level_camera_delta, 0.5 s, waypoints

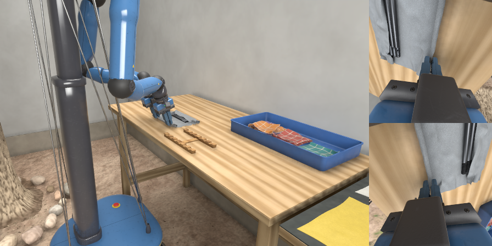R -76 455 1339, 25 95 18, 80 -30 52, 8. L -152 455 1457, 27 95 16, -80 31 -52, 7. Base. Camera 478, 0 32 95, 100 -1 0

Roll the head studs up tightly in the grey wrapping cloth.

R500500500500500500507 L500500500500500500508 B500500500
